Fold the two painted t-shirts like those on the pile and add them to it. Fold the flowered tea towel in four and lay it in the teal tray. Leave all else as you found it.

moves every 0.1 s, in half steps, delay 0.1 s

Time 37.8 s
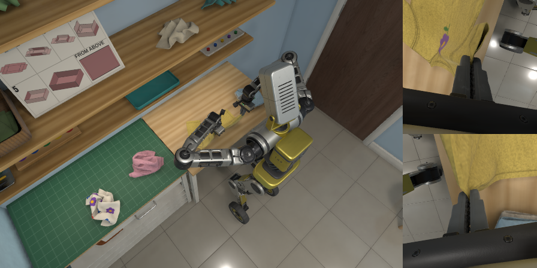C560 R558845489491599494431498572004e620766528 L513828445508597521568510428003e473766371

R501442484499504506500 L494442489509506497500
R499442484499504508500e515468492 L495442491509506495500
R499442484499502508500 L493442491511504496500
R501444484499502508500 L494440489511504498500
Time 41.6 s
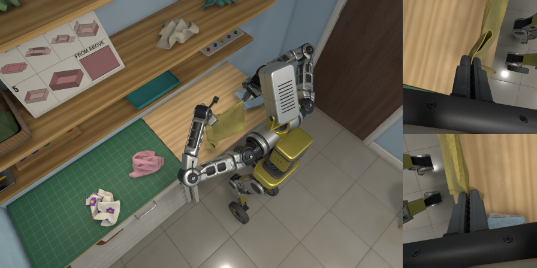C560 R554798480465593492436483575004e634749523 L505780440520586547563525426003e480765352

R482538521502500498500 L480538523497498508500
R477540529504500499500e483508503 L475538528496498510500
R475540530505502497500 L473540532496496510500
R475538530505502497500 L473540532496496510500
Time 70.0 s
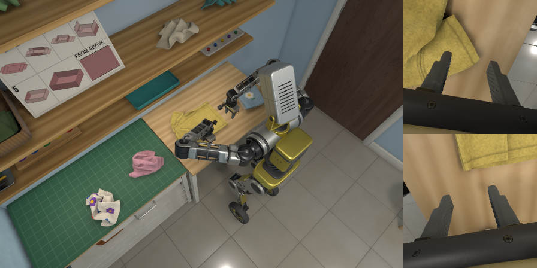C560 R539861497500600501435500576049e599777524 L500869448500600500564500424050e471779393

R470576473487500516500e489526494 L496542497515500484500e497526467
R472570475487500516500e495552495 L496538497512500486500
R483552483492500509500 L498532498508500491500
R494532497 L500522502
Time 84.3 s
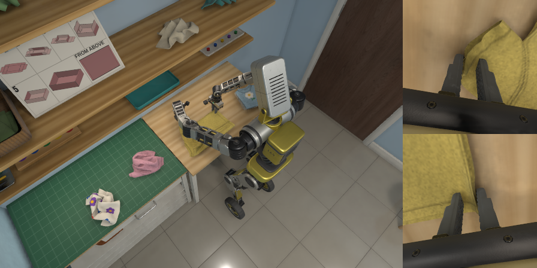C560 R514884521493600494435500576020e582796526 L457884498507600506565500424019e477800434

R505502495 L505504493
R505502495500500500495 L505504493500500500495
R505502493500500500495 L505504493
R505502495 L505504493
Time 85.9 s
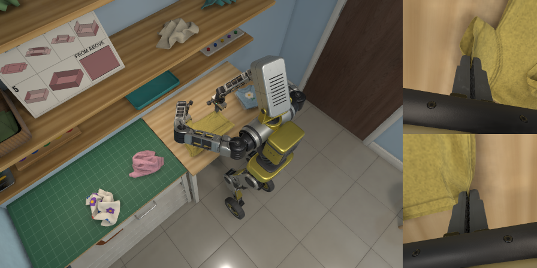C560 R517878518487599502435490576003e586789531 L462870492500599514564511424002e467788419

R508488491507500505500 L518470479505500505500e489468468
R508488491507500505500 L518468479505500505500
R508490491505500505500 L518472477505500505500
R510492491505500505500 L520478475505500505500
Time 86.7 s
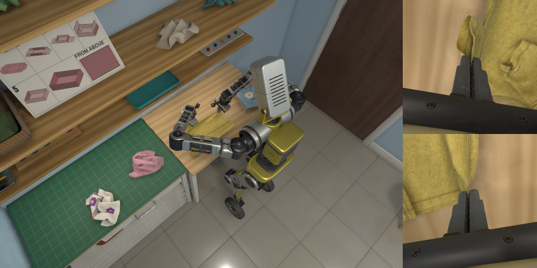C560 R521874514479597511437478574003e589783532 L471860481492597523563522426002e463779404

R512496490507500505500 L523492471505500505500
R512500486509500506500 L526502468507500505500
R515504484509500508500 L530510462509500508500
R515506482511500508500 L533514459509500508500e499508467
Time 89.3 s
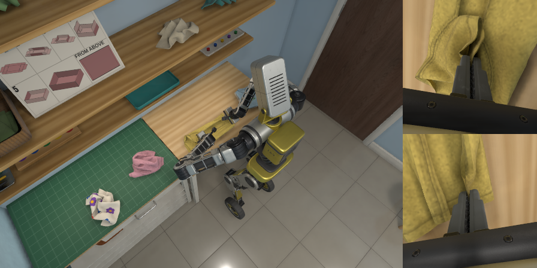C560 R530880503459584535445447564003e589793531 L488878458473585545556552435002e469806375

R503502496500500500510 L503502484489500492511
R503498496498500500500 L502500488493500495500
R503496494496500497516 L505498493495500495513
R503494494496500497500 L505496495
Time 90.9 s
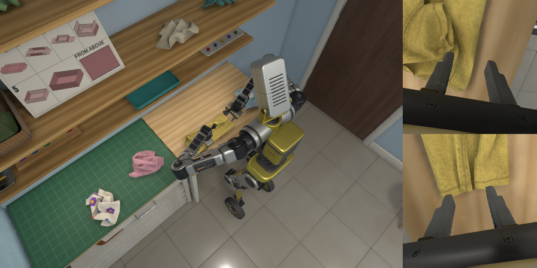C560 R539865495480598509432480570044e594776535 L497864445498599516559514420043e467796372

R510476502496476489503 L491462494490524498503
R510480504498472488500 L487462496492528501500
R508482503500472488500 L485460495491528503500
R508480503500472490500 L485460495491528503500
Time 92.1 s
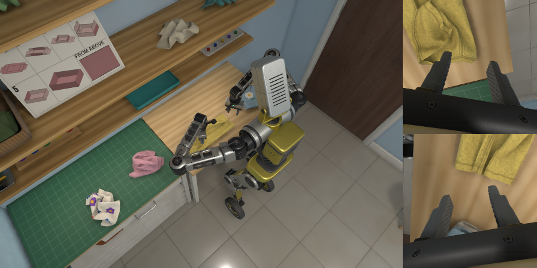C560 R543854496500600500406500534050e596767534 L491843442500600500518500402049e465788375

R503500505500502500503 L504502503500502500500
R517492521500514500500 L515508519500510502500e493498531
R530484539500524500500 L526512537500518502500e489506555
R539482549500530500500 L533514544500522502500e491512567
R541482549500532500505 L533516544498522500500
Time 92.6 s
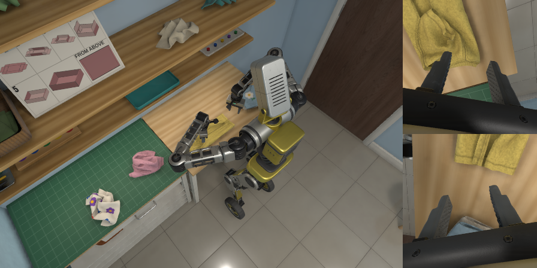C560 R546852499500600500408500540053e602766536 L493845444500600500513500401049e464788381

R539480547500530500500e560486506 L532516542498524500500
R539482547500530500503e560486504 L534516542500524500500
R539482547500530500500 L534514542500522502500
R541482547500530498500 L533514544500522502503
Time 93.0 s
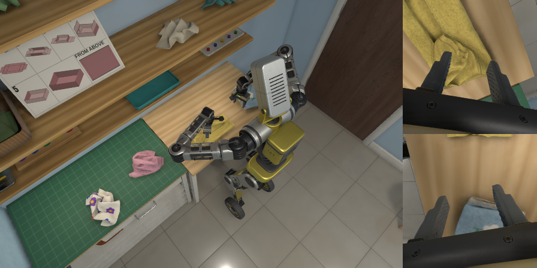C560 R555848511499600500422499562061e616763538 L501848455499600499493499400049e463792395

R541482549500530498500 L533516544500522500500
R539480549500530500505 L533516544500524500500
R539480547500532500500 L533514544500524500500
R537482549500532500504 L533514544498522502500
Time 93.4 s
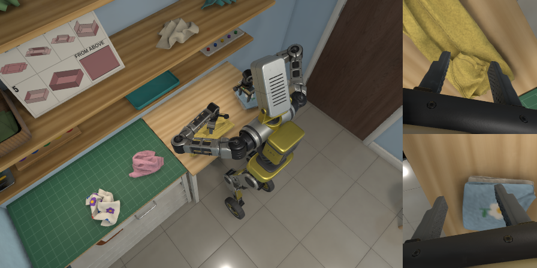C560 R564844521500600500438500578066e630763537 L509852465498600498476498403052e465794409

R529486547500530500500 L533520544498522502500
R521488544500530500504 L535526544500522500500
R517488543500530498500 L537528545500522500500
R517488543500530498503 L537528545498524500500
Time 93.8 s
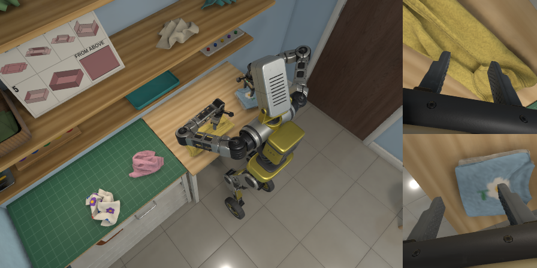C560 R571840532499600500458500591074e640764536 L516856474497600497460496408052e470797422

R517488545500530500500 L537528545498524500500
R517488545500530500504 L537528545500522500500
R517488545500530500500 L537528547500522500500
R517488545500530500504 L537528545498524500500
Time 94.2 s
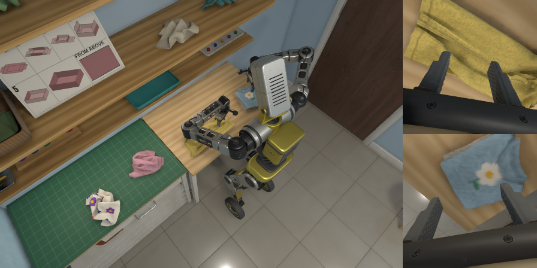C560 R574838540500600500477500597081e644765535 L523862483496600496446495416052e477801434

R517490543500530500500 L537528545498524500500
R517490543502530500503 L537528547500522500500
R517488543502530500500 L535528546500522500500
R516488541500528500500 L534526542500520502500
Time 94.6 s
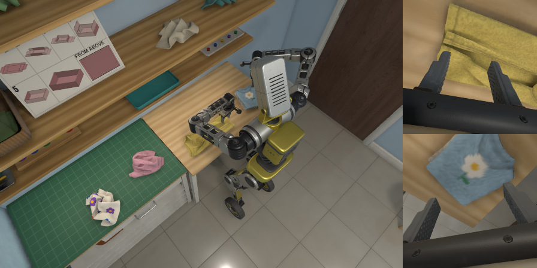C560 R578835551500600500503500600088e647766534 L533869494496600495431494428052e487803444

R510494526500518500500 L522516526500514500500
hold
R500500500
hold
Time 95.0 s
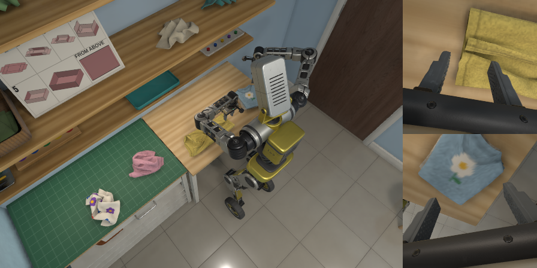C560 R581834557499600500517500599088e648766533 L537872500495600495424493436052e493804449

L500502500
L500510500
L500518500
L502520502
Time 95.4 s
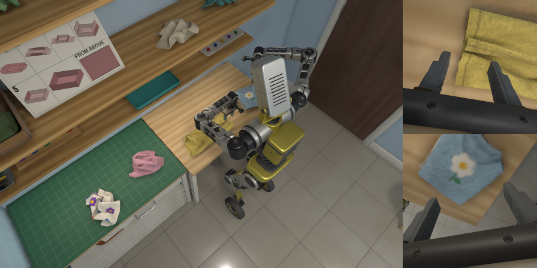C560 R581834557499600500517500599088e648766533 L537873500495600496424493436052e493805449

L500520502
L500522500
L500522500
L500520502
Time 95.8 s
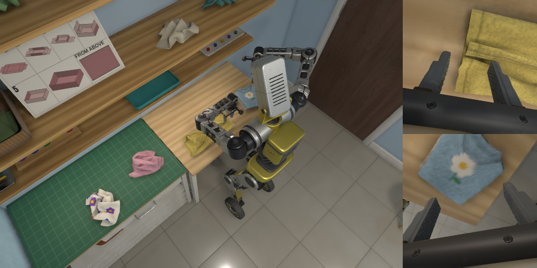C560 R581834557499600500517500599088e648766533 L537878500495600496424493436052e494807449

L500520502
L502522500
L502520500
L500512500
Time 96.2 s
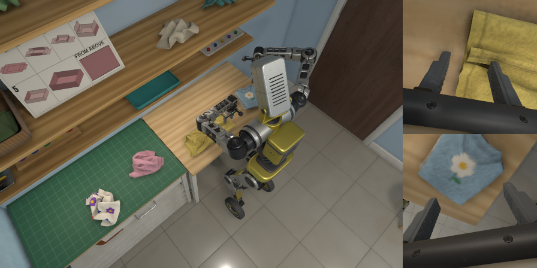C560 R581834557499600500517500599088e648766533 L537882500495600495424493436052e496809449

hold
hold
hold
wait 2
L500502502500500500490
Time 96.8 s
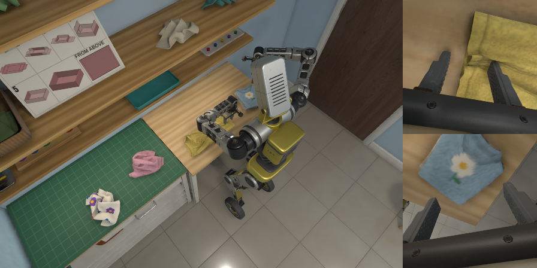C560 R581834557499600500517500599088e648766533 L537884500495600496424493436052e496810449

L502502502
L506502503500500500489
hold
L504502503500500500490
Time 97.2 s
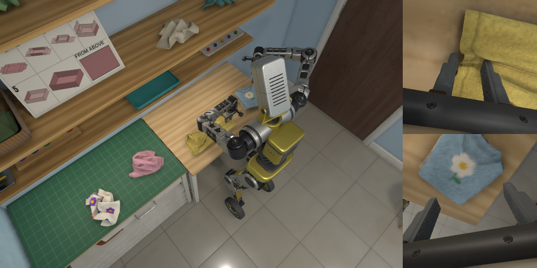C560 R581834557499600500517500599088e648766533 L538884501495600495424493436032e497810449

L504504503
L506504503500500500490
L506504503500500500490
L504506503500500500494
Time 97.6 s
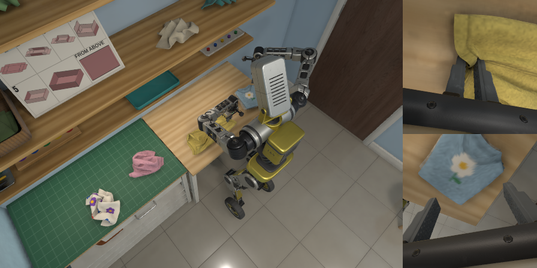C560 R581834557499600500517500599088e648766533 L539884501494600495424493436013e498810450

L504504503500500498493
L503506505
L504506503
hold
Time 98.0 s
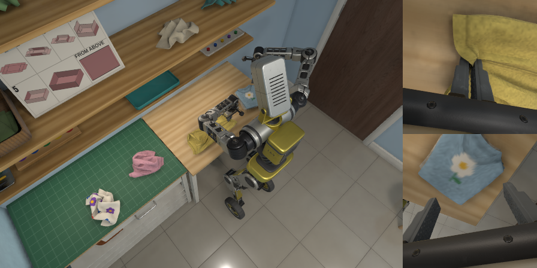C560 R581834557499600500517500599088e648766533 L539884502495600495424493436005e498810450

hold
L502506500500500500490
L509498508
L523486520
L533478532
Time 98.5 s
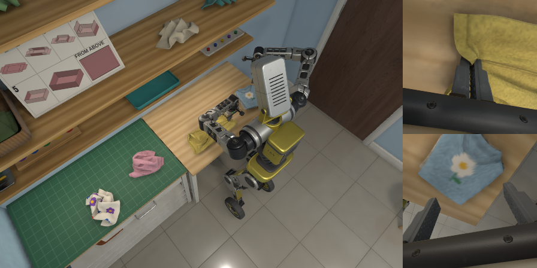C560 R581834557499600500517500599088e648766533 L540884503495600495424493436004e499810451

L537480534
L535488534
L533492534502500500500
L522484524
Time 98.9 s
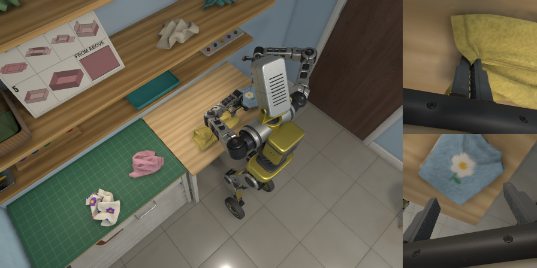C560 R581834557500600500517500599088e648766533 L547880510495600495424493435004e508808457

L505470505502500498500
L491462492503500496500
L485460490
L487462490500500498500
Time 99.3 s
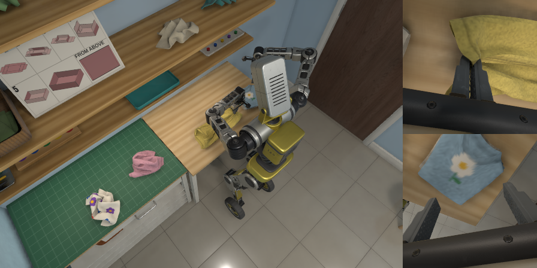C560 R581834557499600500517500599088e648766533 L549874512496600497424495435004e508805458

L489462490502500498500
L482462485503500496500
L473462479503500494500
L469464477503500494500
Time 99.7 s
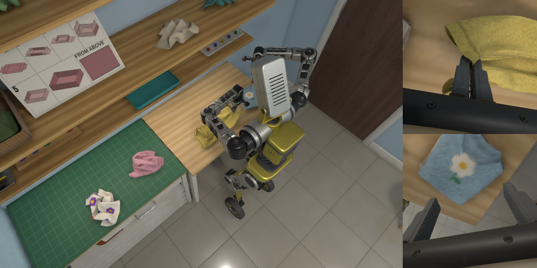C560 R581834557499600500517500599088e648766533 L546866509498600498424497435004e501802456

L468464474505500495500
L468464473505500495500e451496464
L468464473505500495500e455494464
L464470472503500492500
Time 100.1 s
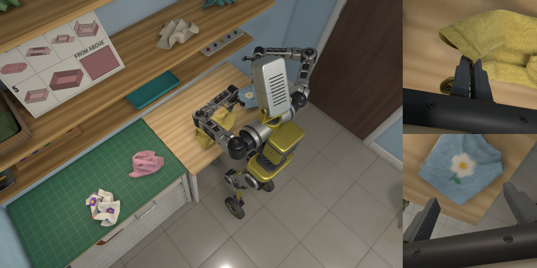C560 R581834557499600500517500599088e648766533 L540859505501600502424502435004e490799449

L460478471505500493500
L458486469505500493500
L459488467506500491500
L459488467508500491500
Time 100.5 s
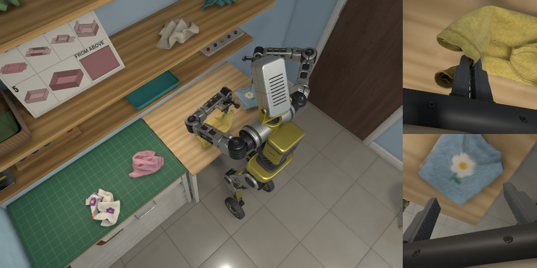C560 R581834557499600500517500599088e648766533 L531852497507600506424509436004e480798439

L459488467508500491500
L459494467508500491500
L459504467508500491500
L459512467508500491500
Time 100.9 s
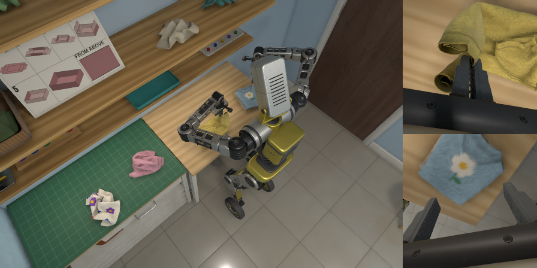C560 R581834557499600500517500599088e648766533 L522850490514598512425518436004e471798425

L459514467508500491500
L459514467506500491500
L459512467508500491500
L460516469508500491500
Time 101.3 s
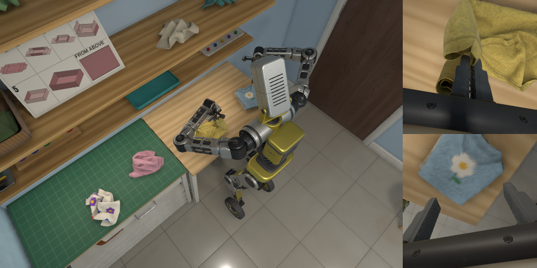C560 R581834557499600500517500599088e648766533 L513853483520596517426527438004e466799410

L468524473508500491500
L473528477508500491500
L473528479508500491500
L471528479508500491500
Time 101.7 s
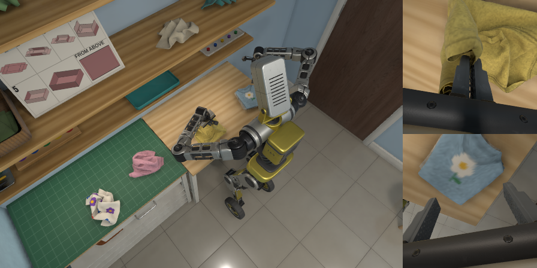C560 R581834557499600500517500599088e648766533 L506857477526594522428534439003e465801397

L473530479507500493500
L477532480507500493500
L479536482508500491500
L480538485508500491500
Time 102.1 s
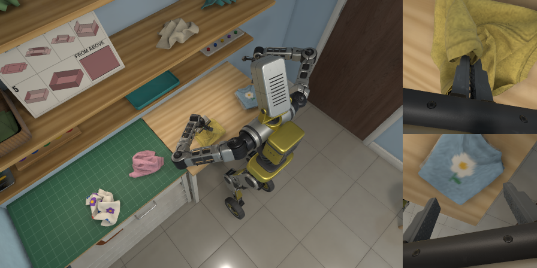C560 R581834557499600500517500599088e648766533 L500864472532591528431543442003e466803388

L482540487508498491500
L485530490505498493500
L493514495
hold
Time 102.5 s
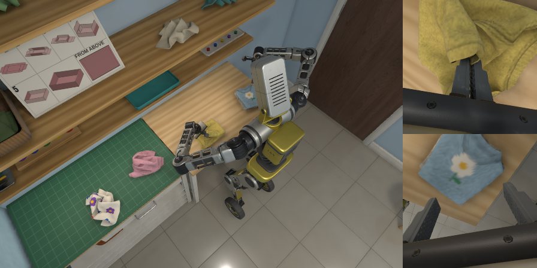C560 R581834557499600500517500599088e648766533 L496872469538587533434550444003e467805382

hold
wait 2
L502500500
hold
hold
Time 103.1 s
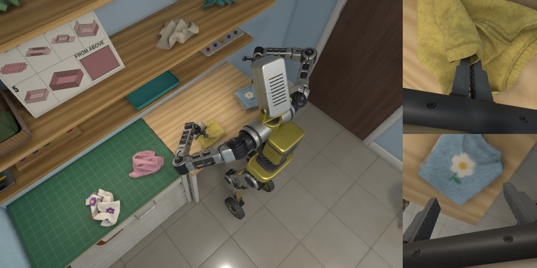C560 R581834557499600500517500599088e648766533 L496872469538587533434550444003e467805382

hold
L497506495503502494500
L491512492508502491500
L487514490510500489500
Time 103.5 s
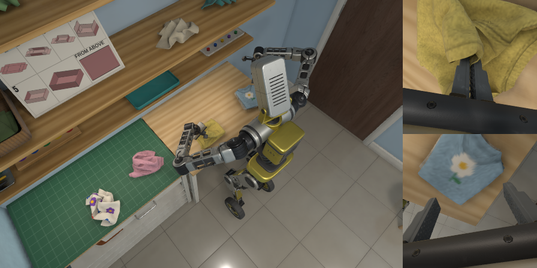C560 R581834557499600500517500599088e648766533 L496873469539586533434551444003e467805382

L487514490510498489510
L491508494
L495502495502500498517
L496498497
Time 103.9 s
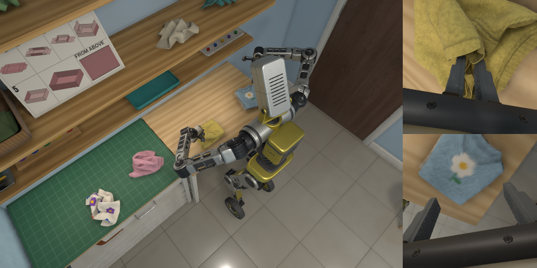C560 R580834557499600500517500599088e648766533 L493875467545581538438559448013e468806378

L497498495498500500503
L488498488495500503500
L479496480492500509504
L475496478492500511500
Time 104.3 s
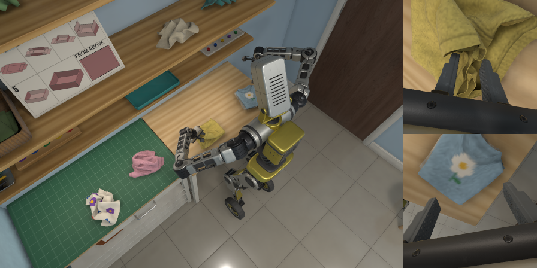C560 R581834557499600500517500599088e648766533 L492875466544582537438558447029e468805377

L473496479490500511500
L471494477488500512500
L471488477490500515505
L472484475490500515500
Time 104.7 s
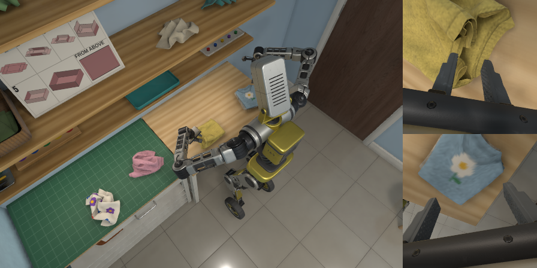C560 R581834557499600500517500599088e648766533 L486874461537588531433548443033e468802375

L474482475488500514504
L479472478490500511500
L487460480492500509504
L491454482492500509500
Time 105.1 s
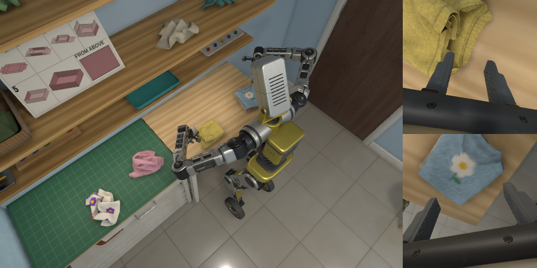C560 R581834557499600500517500599088e648766533 L481869456528593524429537440042e467798373

L491454482492500509503
L491456482493502507500
L493458483493500507500
L496474489
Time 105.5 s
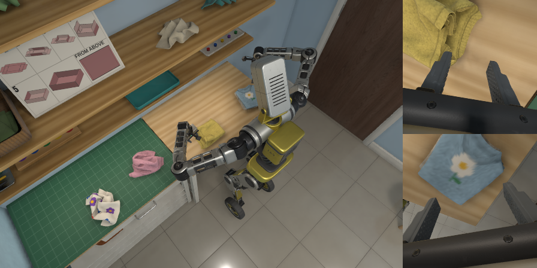C560 R581834557499600500517500599088e648766533 L478859451522596519427529438049e467794370

hold
hold
hold
R478510476500508500497
R457520452498516500496e466486509
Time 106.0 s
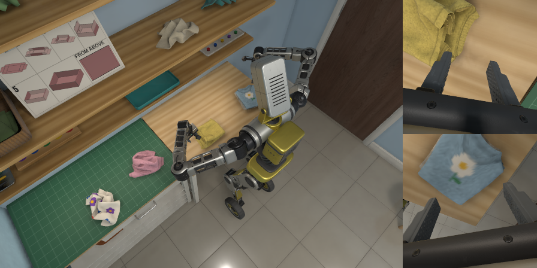C560 R581834557499600500517500599088e648766533 L478856450520597517427526437049e467793369

R448524443498518500500
R448522445498518502497
R448522443498518502500
R448522443498518502500
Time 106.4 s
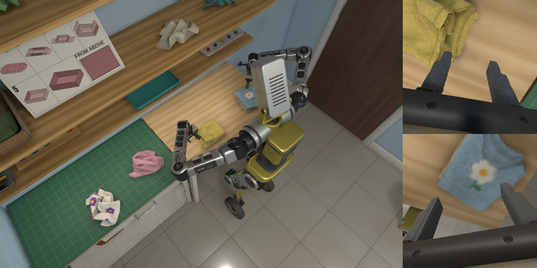C560 R570838546499600499529501596081e639764536 L478856450520597517427526437049e467793369

R448522445500518502500
R448522445500520502495
R448522445498520502500
R450524443498518502500e441498503
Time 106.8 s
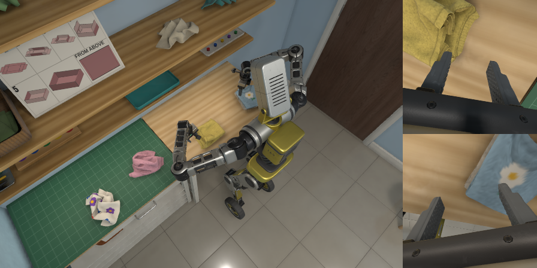C560 R559843533498600499542502591076e628764538 L478856450520597517427526437049e467793369

R450522445498518502500e436496498
R450522445498518502496 Le498492500
R448522445498518502500
R448524445499518504500
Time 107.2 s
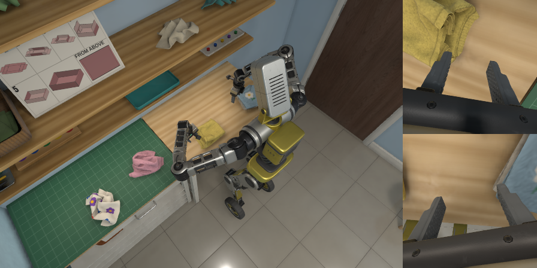C560 R548848521497600497555504584072e614764537 L478856450520596517427526437049e467792369

R450530445497518504500
R450534445497516504497
R452536446498516502500
R452536446496516501500
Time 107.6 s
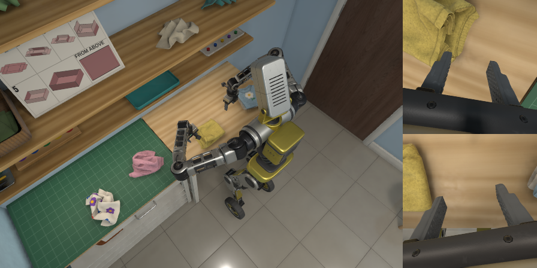C560 R537855509495600496565506576069e600767535 L478856450520597517427526437049e467792369

R452536448495516503500
R452536446497516504497
R452536446498514502500
R455534450498514502500e444526469
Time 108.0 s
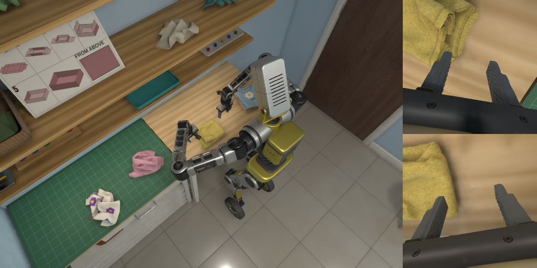C560 R528862499494600494573509568066e586773530 L478856450520597517427526437049e467792369

R473522469e469514481
R492506489500502502500e489500492
R500500500
hold
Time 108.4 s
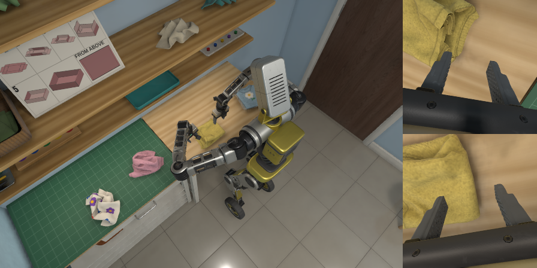C560 R520868490492599494578510562066e578777526 L478856450520597517427526437049e467792369

hold
hold
R500510500
R500520498
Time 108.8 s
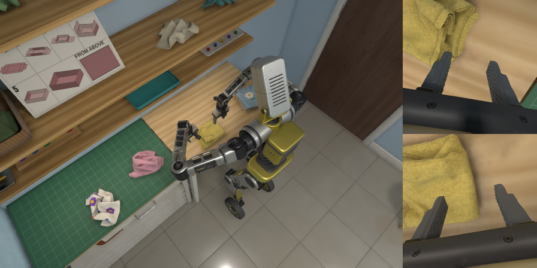C560 R520868490492599493578510562066e578776526 L478856450520596517427526437049e467792369

R500526498
R498524500
R498524500
R498524498
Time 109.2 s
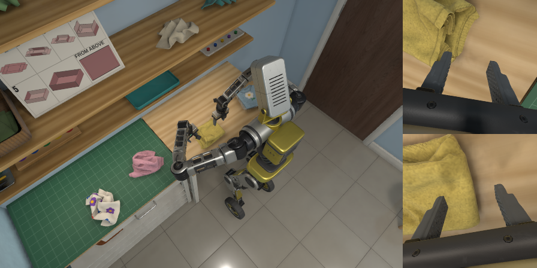C560 R520872490492599494578510562066e577780525 L478856450520596517427526437049e467792369

R498524500
R500526500
R500526500
R500524500
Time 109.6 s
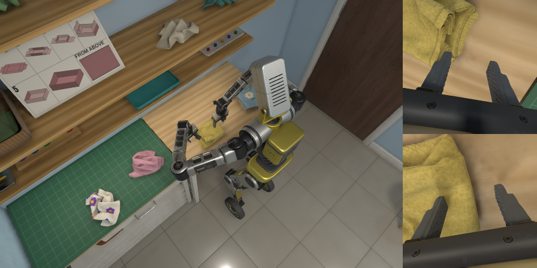C560 R520878490492599493578510562066e576783524 L478856450520597517427526437049e467792369

R498524498
R498522498
R500514500
hold
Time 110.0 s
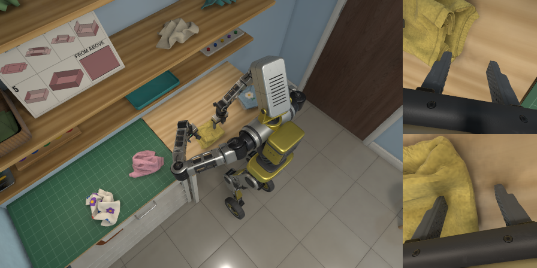C560 R520883489492599493578510562066e575787523 L478856450520596517427526437049e467792369

hold
hold
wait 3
R498502498500500500489
R496502497500500500478
